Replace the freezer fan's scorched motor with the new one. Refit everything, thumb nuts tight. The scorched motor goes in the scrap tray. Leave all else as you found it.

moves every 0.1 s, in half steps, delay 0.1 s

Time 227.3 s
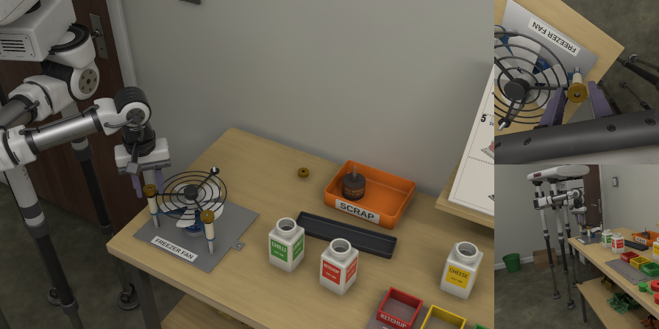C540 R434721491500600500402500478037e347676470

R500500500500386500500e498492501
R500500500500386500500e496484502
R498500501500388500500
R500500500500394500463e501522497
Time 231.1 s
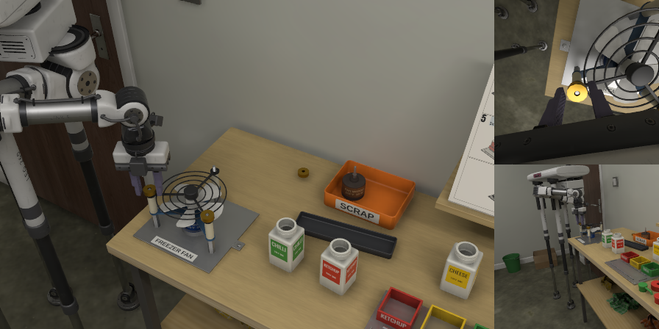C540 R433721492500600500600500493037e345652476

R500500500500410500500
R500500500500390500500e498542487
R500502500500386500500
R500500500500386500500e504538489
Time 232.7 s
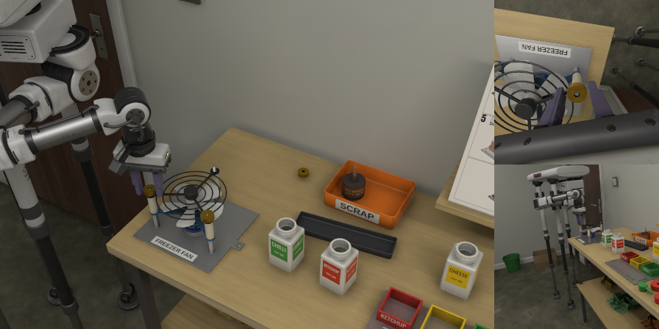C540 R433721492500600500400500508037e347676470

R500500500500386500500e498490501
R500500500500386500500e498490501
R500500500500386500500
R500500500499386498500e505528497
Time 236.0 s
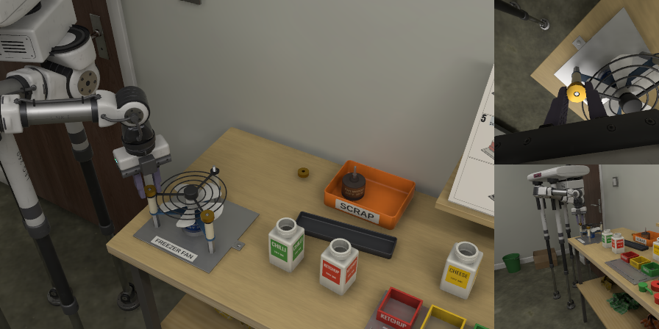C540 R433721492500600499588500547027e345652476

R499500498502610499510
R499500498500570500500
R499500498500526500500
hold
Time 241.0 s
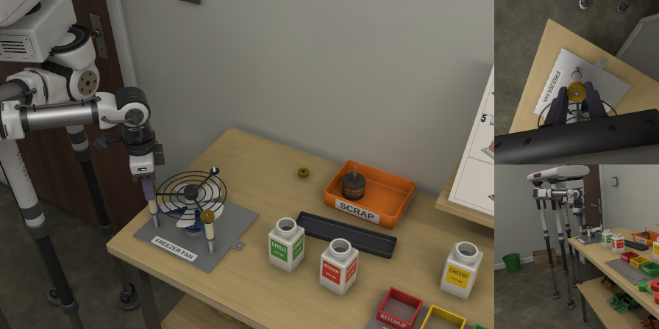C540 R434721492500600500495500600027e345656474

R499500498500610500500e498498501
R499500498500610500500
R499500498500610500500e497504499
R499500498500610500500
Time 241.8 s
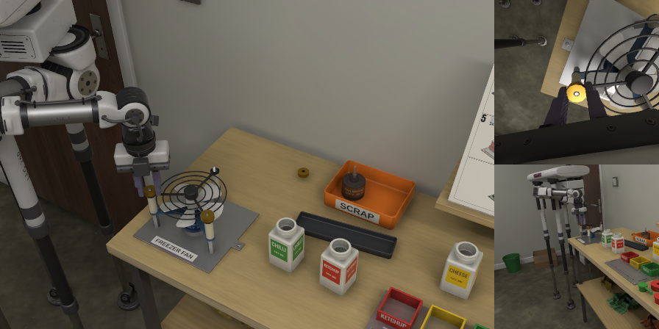C540 R434721492500600500600500496027e345653475

R499500498500612500500
R499500498500604500500
R499500498500566500500
R499500498500528500500
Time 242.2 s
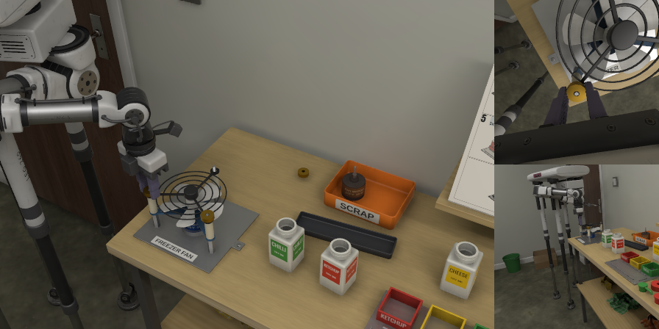C540 R433722492500600500568500426027e345651476

hold
hold
R500500500499504498515
hold
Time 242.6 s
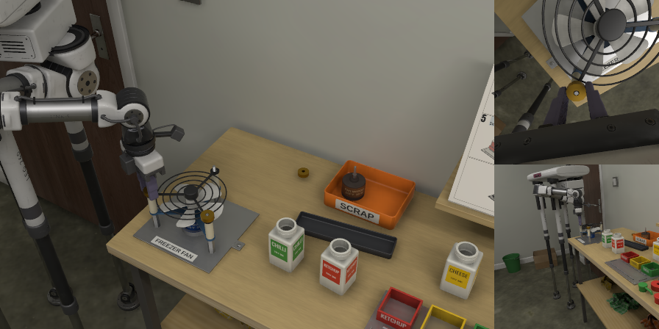C540 R433722492500600500559500420028e345650476

hold
hold
R500500500500502500500
hold
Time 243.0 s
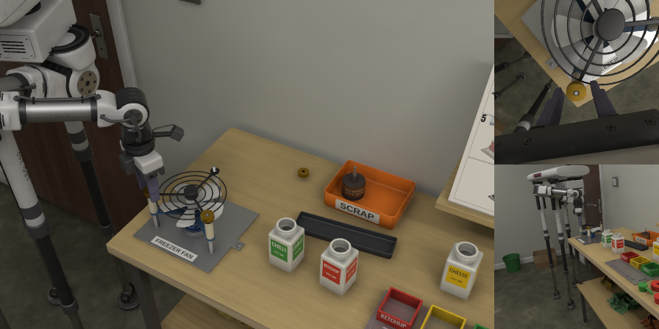C540 R433722492500600500558500419043e345650477

hold
hold
R503480501
R506460504500496500500
R526462512500478500500
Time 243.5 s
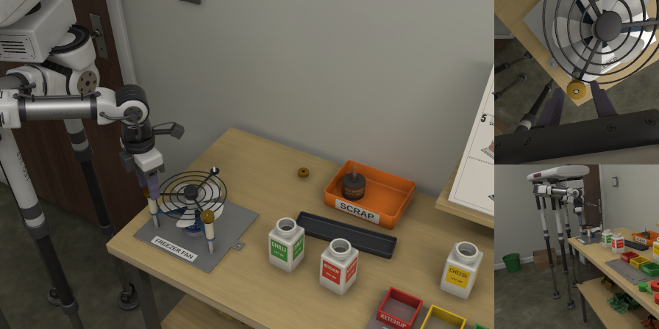C540 R434719492500600500558500419043e345649477

R553474523500458500500
R579486536500438500500
R594494544500426500500e616508460
R598500549500420500500e629510468
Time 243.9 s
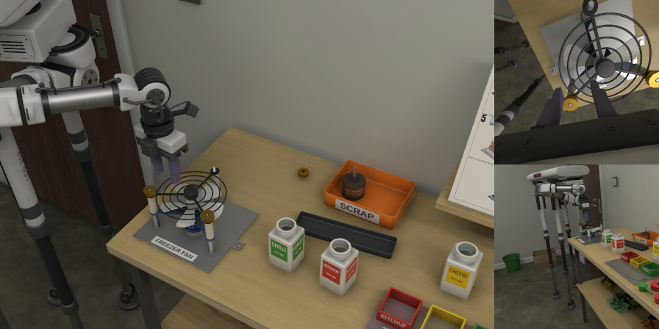C540 R444714496501600500579500439043e357649472

R600504548498420501500e630516476
R600506548500420500500e628522486
R601508550500420500500e624522495
R600510548499420498500e622526504
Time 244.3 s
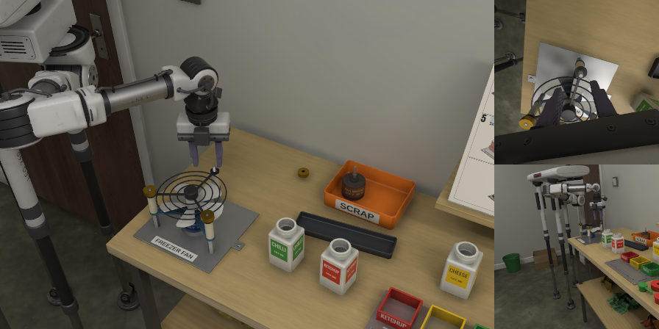C540 R468714508499600500600501503043e385652466

R600514548499420498500e617528513
R600516548499420498500e612526522
R597518547500422500500
R597522545500422500500
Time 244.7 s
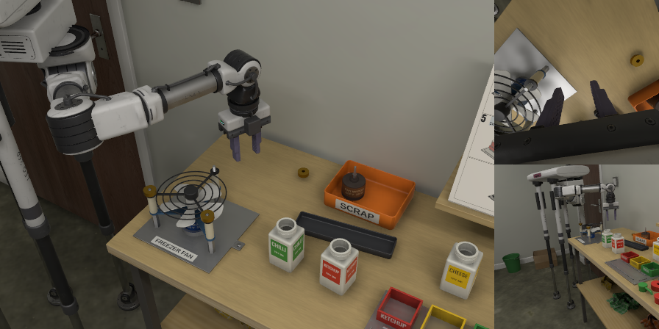C540 R488717518500600500585500553043e412658469

R597530545499422498500e597534540
R594538544499424498500e590532546
R590546541499428498500e583534549
R579560536499438498500e567542543
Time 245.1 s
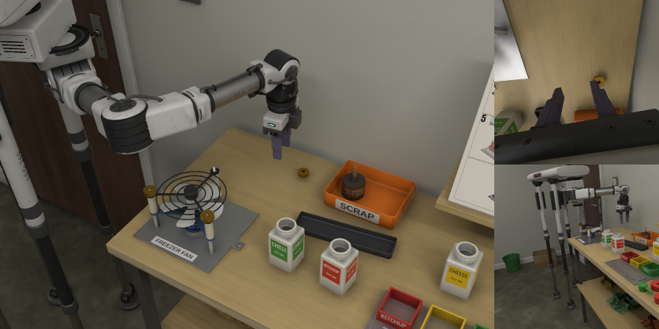C540 R511724529500600500535500594043e433665478

R563572530499450498500e556546540
R539570517501468497500e533538524
R516558506502486499500
R504532498
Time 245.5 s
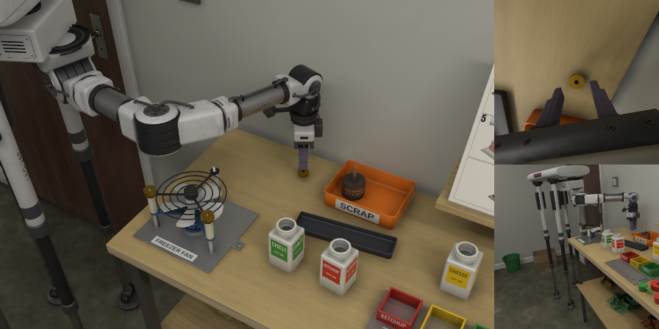C540 R523739535500600500504500600043e446674487

R501510497499500498500
R499500498
hold
hold
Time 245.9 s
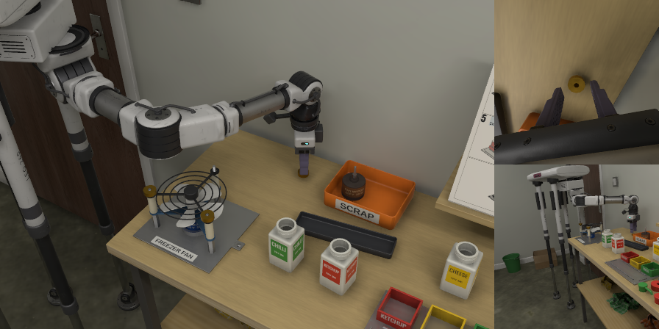C540 R523741535501600500503500600043e446676487

hold
R500514500
R500530500
R500534500
R500526500
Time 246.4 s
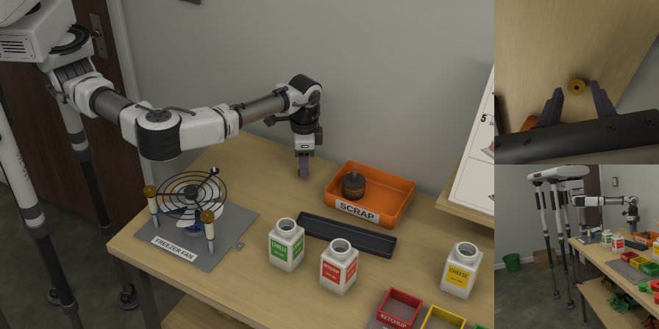C540 R523743535501600500503500600043e446678487

R500514500
hold
hold
R500500500500500500460
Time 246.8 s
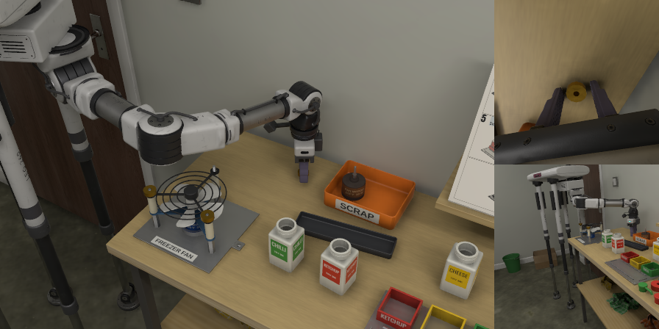C540 R523748535501600500503500600043e446680487

R500500500500500500460
R500500500500500500460
R500500500500500500463
hold
hold
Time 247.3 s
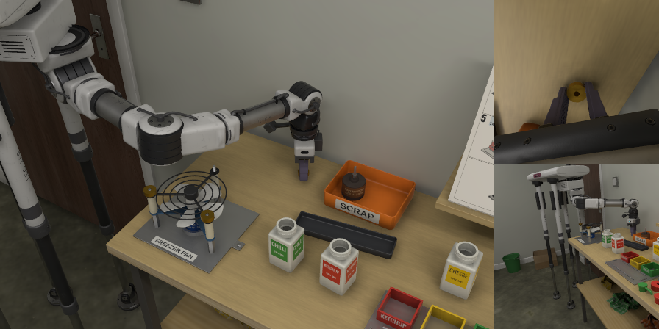C540 R523748535501600500503500600027e446680487

hold
hold
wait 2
R497476499500478500500
R491450495500450500500e489470492
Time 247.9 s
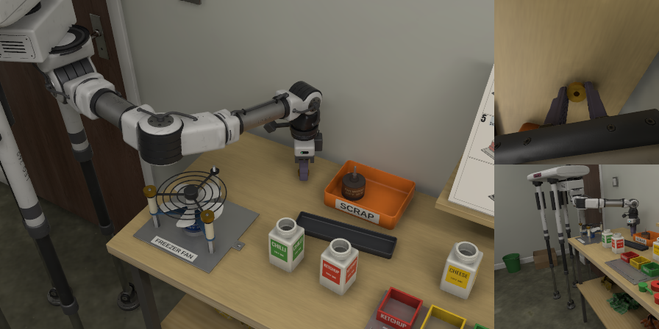C540 R523748535501600500503500600027e446680487

R474436488501420502500e478466482
R456434481501398502500e464470471
R441440473500388500500e448472460
R433448470498386501500e444478460
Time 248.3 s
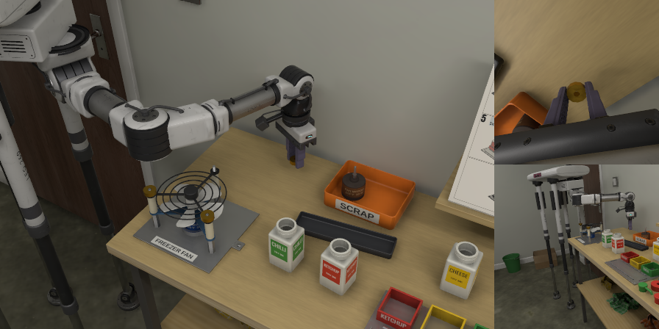C540 R516734532501600500441500580027e441674483

R431452471499386503500e439486460
R431454471499384503500e442488466
R432454468501384502500e435490465
R432452468501384502500e434492467
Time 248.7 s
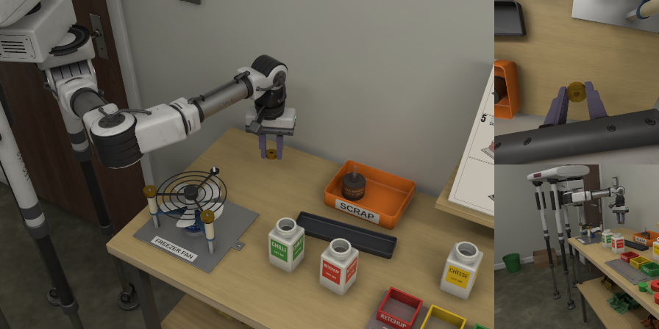C540 R501723525501600500400501507027e428670474

R430452469500386500500e436496473
R430454469498386501500e434502474
R429456467499384503500e433502476
R429458467499386503500e428474483
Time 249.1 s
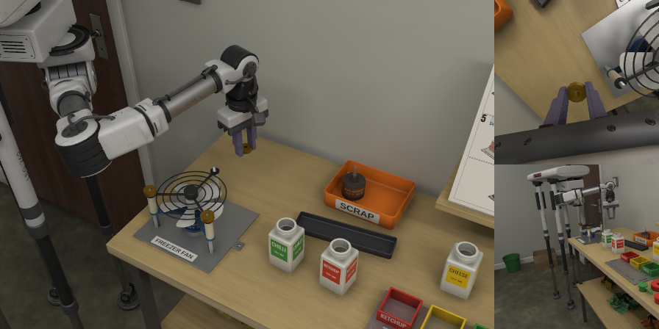C540 R485713518501600500430501428027e413669467

R430462469501392502500e422470486
R436468473500400500500e425470491
R455488479500426500500e449488495
R474506488501456502500
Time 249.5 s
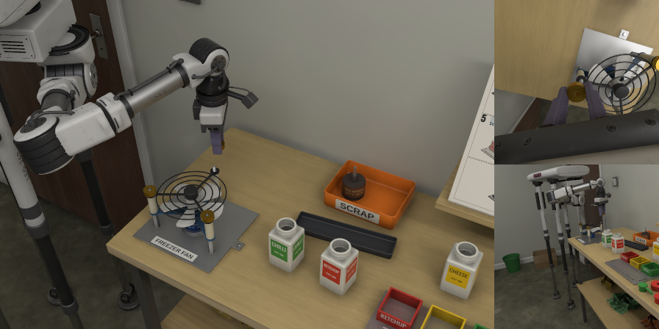C540 R471706511501600500500500400027e397664464

R489510496501480502500
hold
hold
hold
R502518499
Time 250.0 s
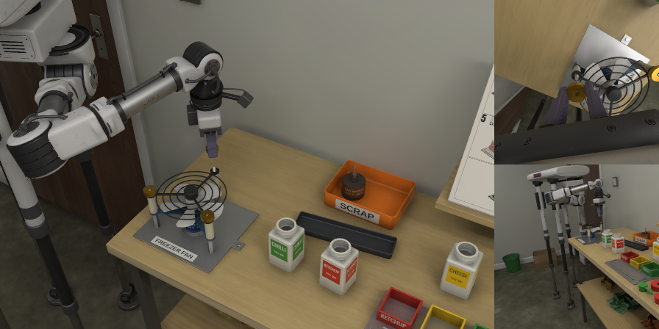C540 R469707510500600500514500401027e393666463

R500538500
R500544500e496522495
R500540500e494516496
R500532500
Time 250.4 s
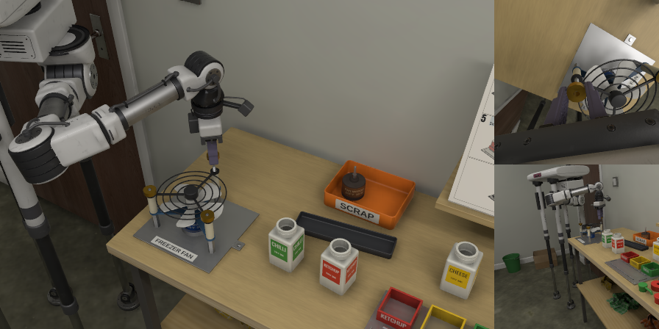C540 R469714510500600500513500401027e393669463

R500522500
R500512500
hold
hold
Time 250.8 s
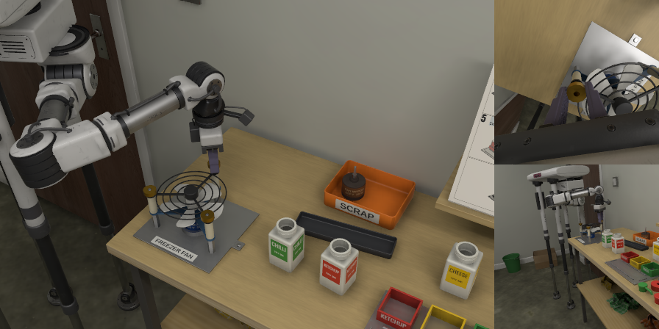C540 R469719510500600500513500401027e393672462

hold
R500506500500494500500
R500514500500496500500
R500512500500540500500e495498498
R500504500499590498500e494482501
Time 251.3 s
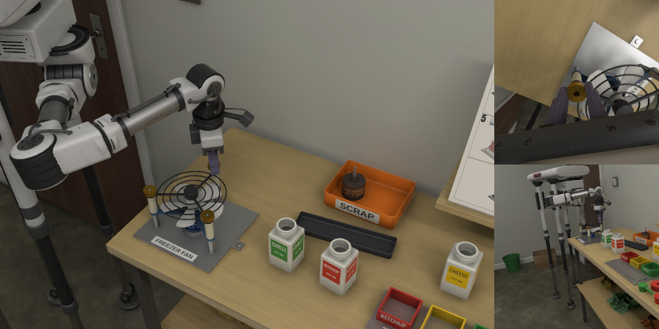C540 R469720510500600500515500401027e393673462

R499504498500614500500e495472504
R499504498500620500500
R499504498500620500500e495474504
R499502498500620500500
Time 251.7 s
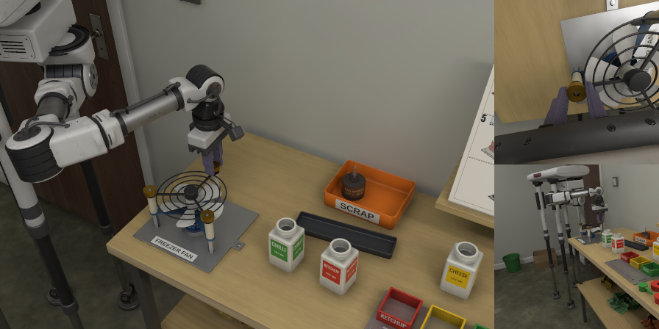C540 R469721510501600500443500418027e392668463

R499502498500620500500e496468506
R500502500500620500500
R500502500500620500500e496468506
R500502500500620500500
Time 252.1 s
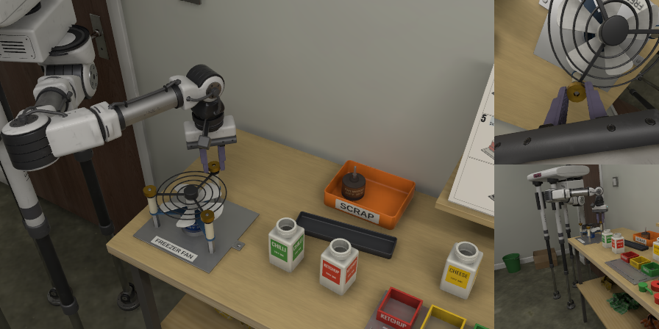C540 R469721510500600500400500493027e391662464

R500502500500620500500e495464509
R500502500502618499500
R500502500500618500500
R500502500500618500500e498496501
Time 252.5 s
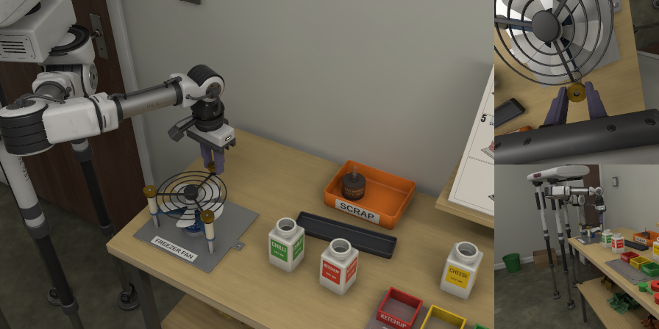C540 R469721510500600500432500574027e390654466

R500502500500618500500
R500502500500620500500e501506497
R500502500502620499500
R500502500502618499500e498496501
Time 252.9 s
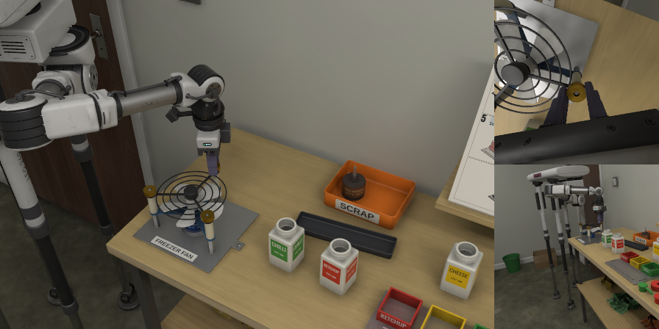C540 R469721511500600500515500599027e390653466

R500502500500618500500e501510497
R502502499500610500510
R502502499500570500500
hold
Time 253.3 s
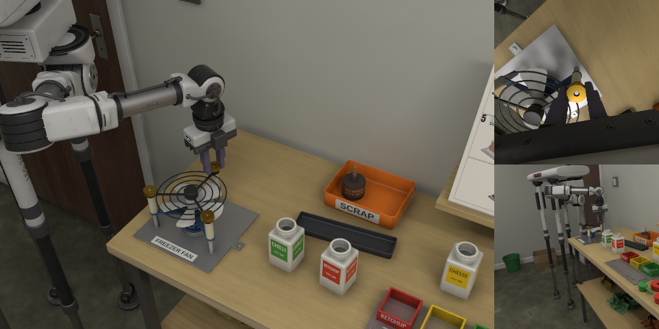C540 R469721511500600500585500553027e390654466

hold
R500500500500492500500
R498498501500452500500e498510496
R498500501500410500500
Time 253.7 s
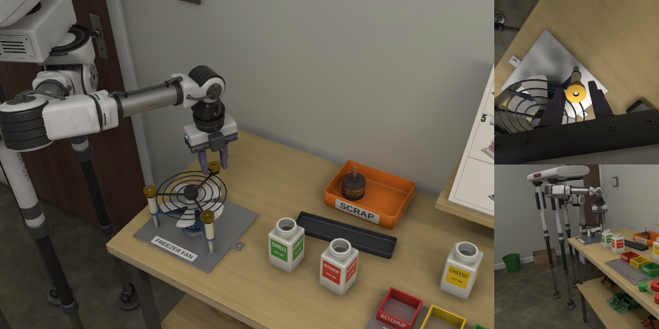C540 R469721510500600500589500545037e391653466

R500500500500390500500e502534490
R502500499500386500500
R500500500500386500500e501528493
R500500500500386500500
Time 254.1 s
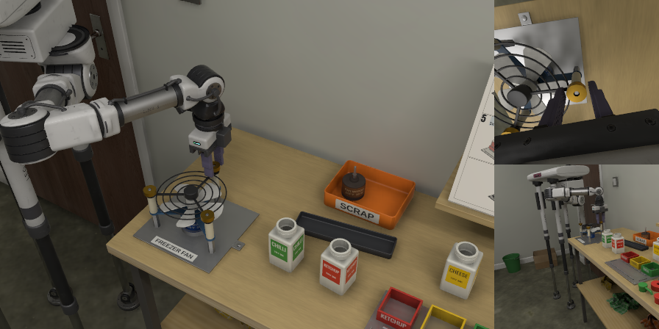C540 R469721510500600500534500594037e391660464

R500500500500386500500e505526496
R500500500500386500500
R500500500500386500500
R500500500500386500500e503522496
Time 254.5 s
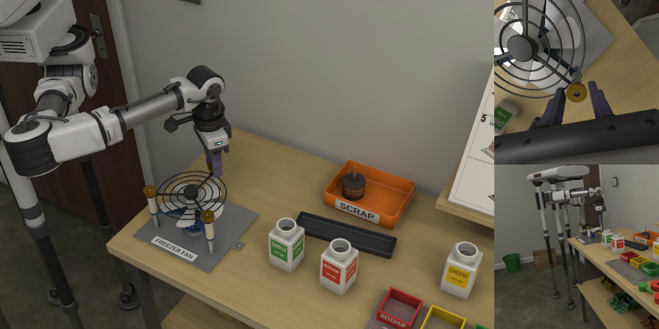C540 R469721510500600500451500587037e391666463

R500500500500388500500
R500500500498388501500
R500500500499386498500e504524498
R500500500500386500500
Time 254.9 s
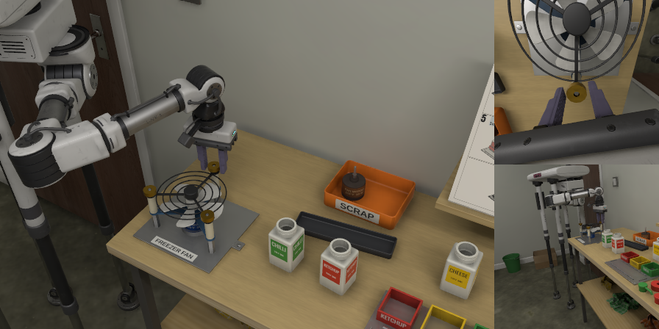C540 R469721510500600500402500521037e393672462

R500500500500386500500e504516500
R501500502500386500500
R500500500500386500500e507518501
R500500500500386500500e500496500
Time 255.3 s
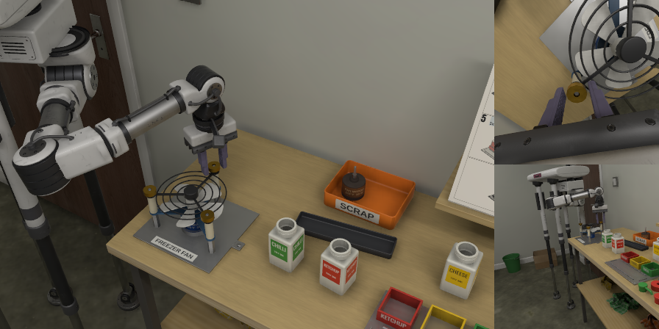C540 R469721510500600500420500440037e393676462

R500500500500386500500e496480500
R500500500499386498500e496492500
R500500500500386500500
R500500500500394500463e504518500
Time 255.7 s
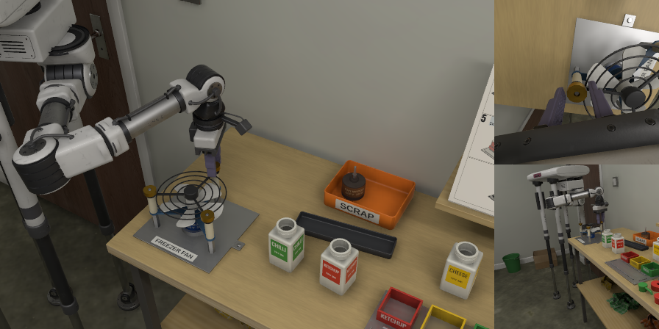C540 R469721510500600500483500401037e393675462

R500500500500434500500
hold
hold
R500500500500500500500
